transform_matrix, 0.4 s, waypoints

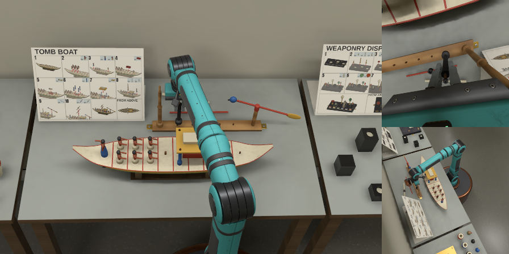R 616 31 126, 0 0 -100, 19 98 0, 16. Camera -588 331 1696, 57 -17 -81, -22 -97 5
matrix: -0.982 0.187 -0.003 0.616 0.187 0.982 -0.001 0.031 0.003 -0.002 -1.000 0.126; gripper: 0.016

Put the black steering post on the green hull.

matrix: -0.953 0.301 -0.005 0.552 0.301 0.953 -0.001 -0.083 0.004 -0.002 -1.000 0.203; gripper: 0.000
